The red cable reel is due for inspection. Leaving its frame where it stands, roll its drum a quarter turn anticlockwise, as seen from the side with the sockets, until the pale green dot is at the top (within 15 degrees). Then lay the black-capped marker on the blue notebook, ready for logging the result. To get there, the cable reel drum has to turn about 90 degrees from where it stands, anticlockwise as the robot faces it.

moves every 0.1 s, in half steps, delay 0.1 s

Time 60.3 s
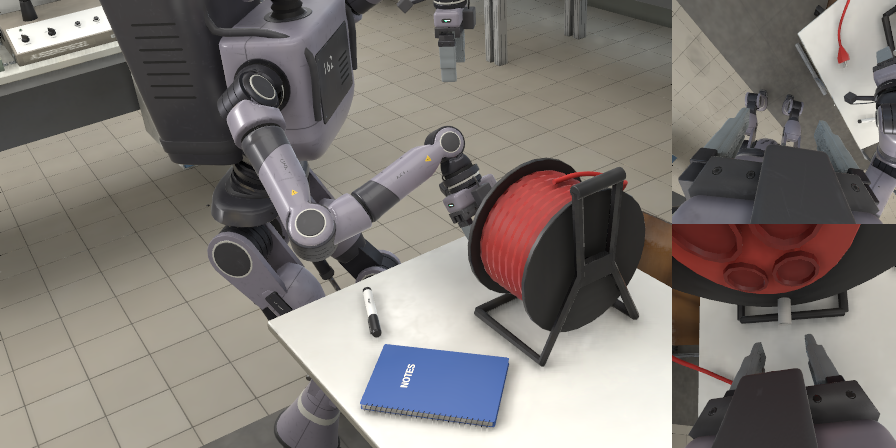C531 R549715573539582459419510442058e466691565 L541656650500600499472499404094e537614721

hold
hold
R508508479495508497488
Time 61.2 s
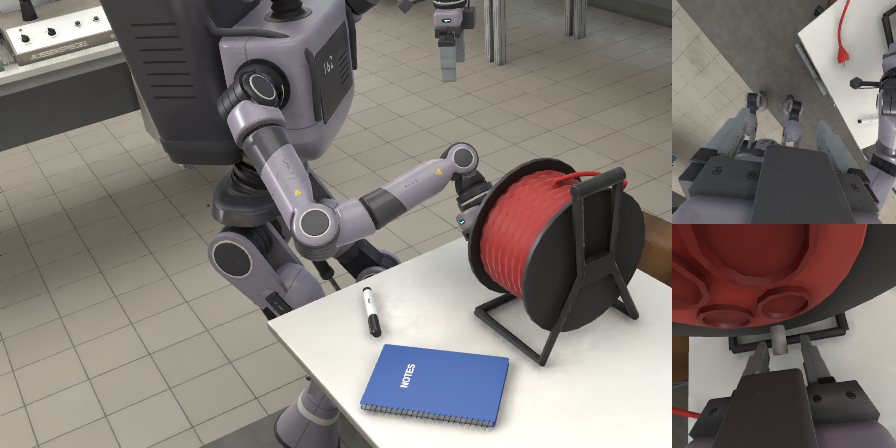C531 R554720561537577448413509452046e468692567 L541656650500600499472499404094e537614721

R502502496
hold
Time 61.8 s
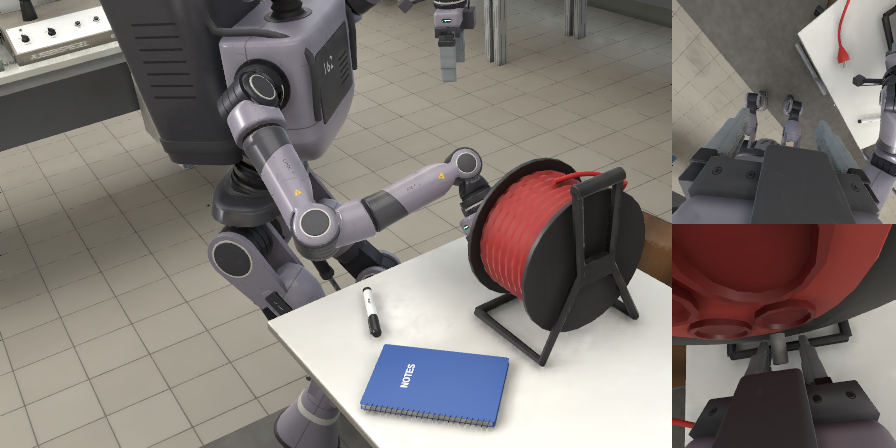C531 R555721560537577447412509453019e468692567 L541656650500600499472499404094e537614721

hold
hold
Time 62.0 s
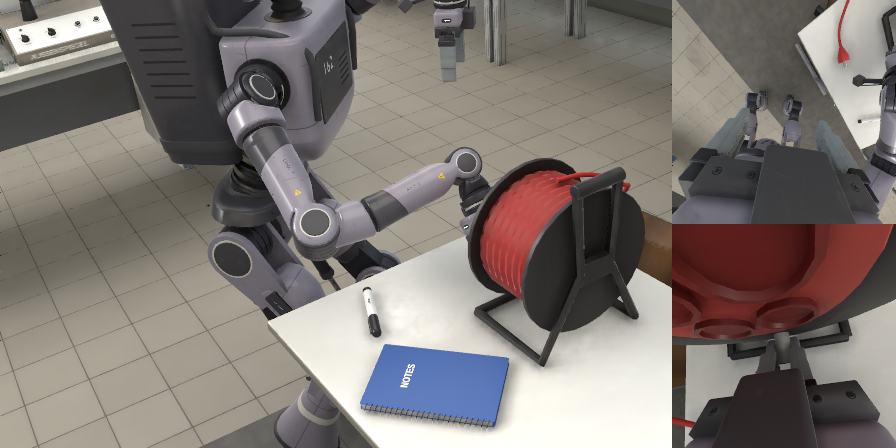C531 R555720560537577447413509452019e468692567 L540656650500600499472499404094e537614721

R498500499499500502497
R484500492495500511500
R468498483488500521500
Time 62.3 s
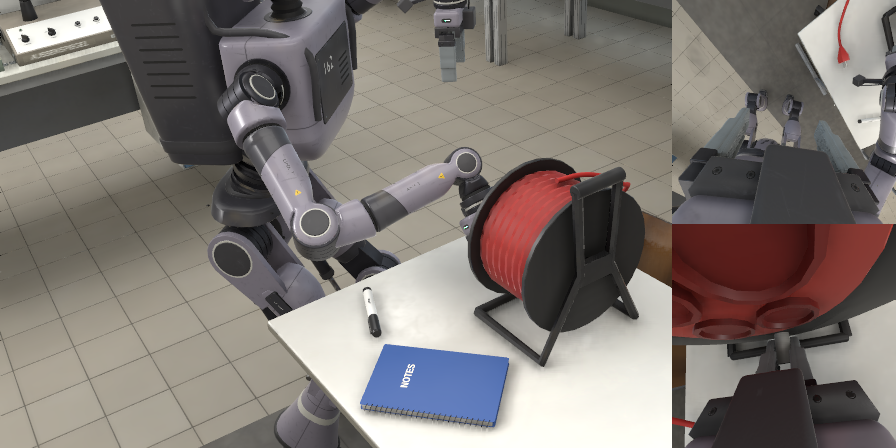C531 R555720560536577447412508452019e468691567 L541656650500600499472499404094e537614721

R457492478485500528500
R456488477484500530500e505478489
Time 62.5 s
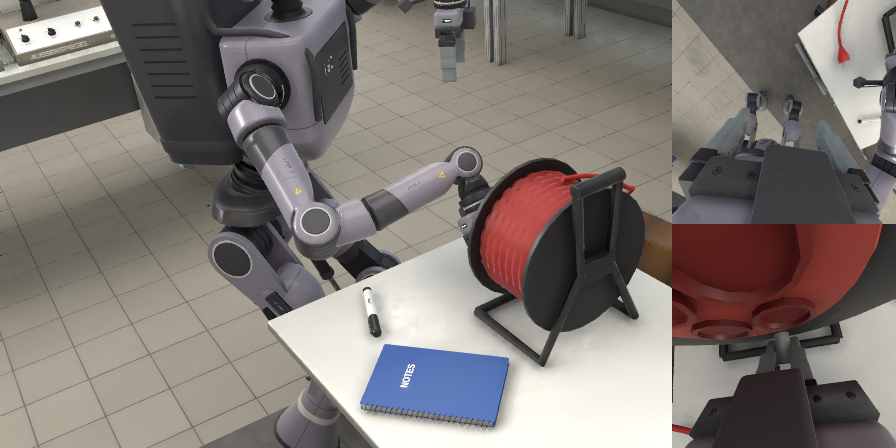C531 R551720558529577443412497452020e468690566 L541656650500600499472499404094e537614721

R457482478485500533500
R457478478485500533500
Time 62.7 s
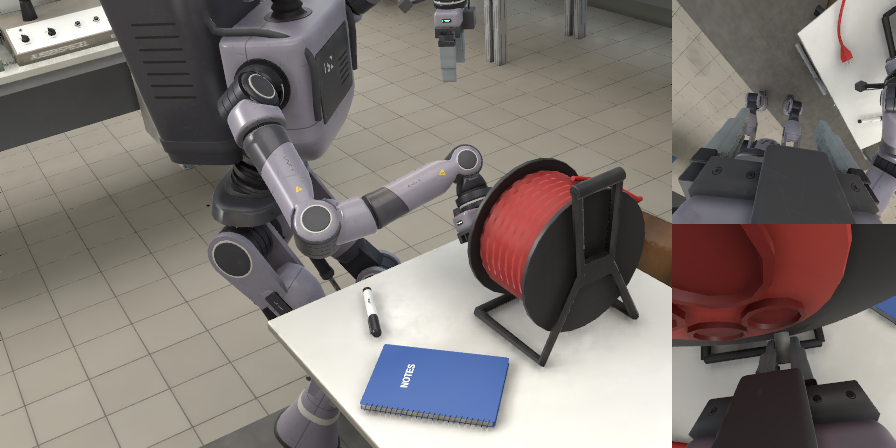C531 R546718555520576438413484453020e469687565 L541656650500600499472499404094e537613721

R461474479484500530500
R465472481484500530505
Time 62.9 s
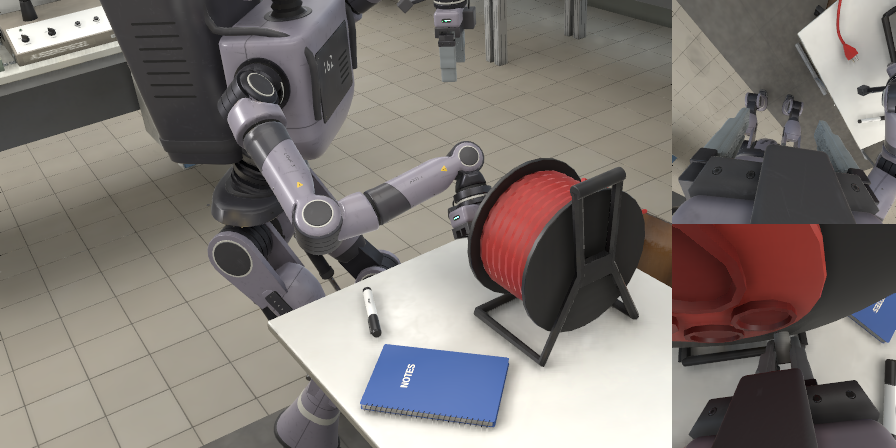C531 R542716553511574433416471454020e470686564 L541656650500600499472499404094e537613721

R470470484485500528500e515458483
R476470489486500524507e519422469
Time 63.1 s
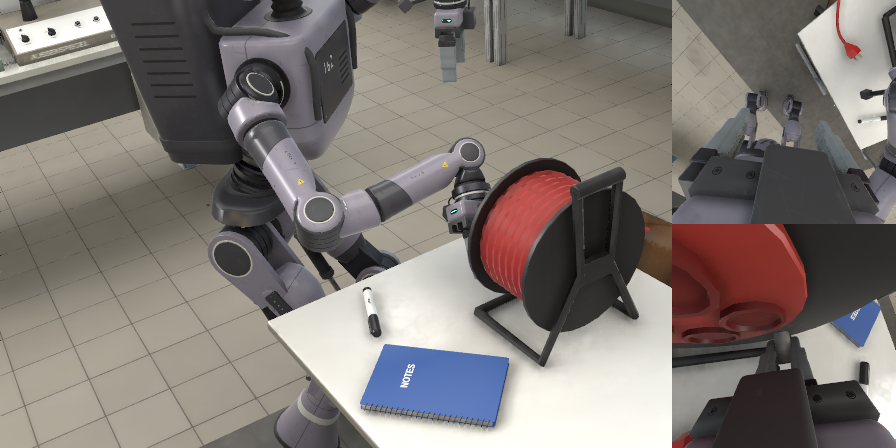C531 R539713551503570429420459457020e472682563 L541656650500600499472499404094e537613721

R477466487488500525506e523396469
R477460487487500527500e529388481
